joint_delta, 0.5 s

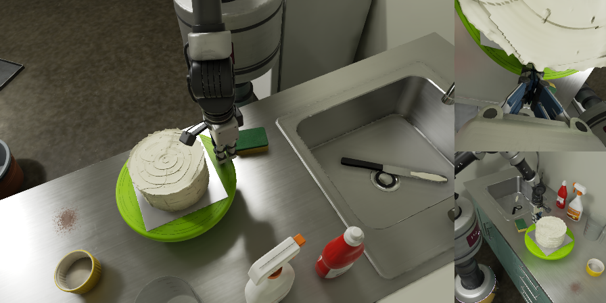R joints -21 49 98 0 33 66, 497 182 1004, 0 0 -100, -71 -71 0, 0. Torso joints 227. Camera 872 396 1662, -49 -27 -83, -37 93 -9

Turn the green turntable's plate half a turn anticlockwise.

R523478570500450337501
